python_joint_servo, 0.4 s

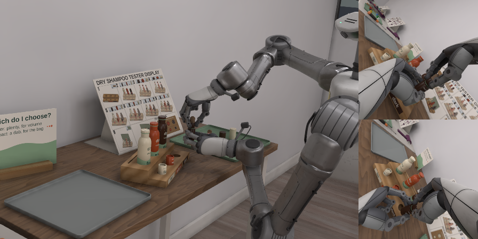R joints 90 57 -92 131 41 -65 69, 600 -73 999, 22 -17 -96, 80 59 8, 11, tips 16 36 134, 26 63 135, 6 64 135, -11 46 60. L joints 18 -1 -53 99 -68 -71 159, 596 -69 957, 86 -50 -2, -50 -86 0, 20, tips 16 -32 134, 27 -68 136, 7 -69 135, -11 -47 60. Torso joints 679. Base. Camera -22 1462 1497, 39 -88 -28, -90 -42 7
right.servo_j([1.575, 0.995, -1.603, 2.289, 0.722, -1.133, 1.200])
right.gripper.move(0.011)
right.move_thumb(0.016, 0.036, 0.134)
right.move_index(0.026, 0.063, 0.135)
right.move_middle(0.006, 0.064, 0.135)
right.move_ring(-0.011, 0.046, 0.060)
left.servo_j([0.320, -0.013, -0.931, 1.720, -1.182, -1.232, 2.783])
left.gripper.move(0.020)
left.move_thumb(0.016, -0.032, 0.134)
left.move_index(0.027, -0.068, 0.136)
left.move_middle(0.007, -0.069, 0.135)
left.move_ring(-0.011, -0.047, 0.060)
torso.move(0.679)
base.move(0.000, 0.000, 0.000)

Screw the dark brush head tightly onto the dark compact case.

right.servo_j([1.648, 0.751, -1.577, 2.186, 0.951, -1.708, 1.795])
right.gripper.move(0.000)
right.move_thumb(0.016, 0.055, 0.127)
right.move_index(0.024, 0.053, 0.132)
right.move_middle(0.006, 0.056, 0.131)
left.servo_j([0.321, -0.014, -0.932, 1.720, -1.183, -1.233, 2.781])
left.gripper.move(0.005)
left.move_thumb(0.016, -0.067, 0.119)
left.move_index(0.022, -0.048, 0.128)
left.move_middle(0.006, -0.052, 0.127)
left.move_ring(-0.011, -0.046, 0.061)
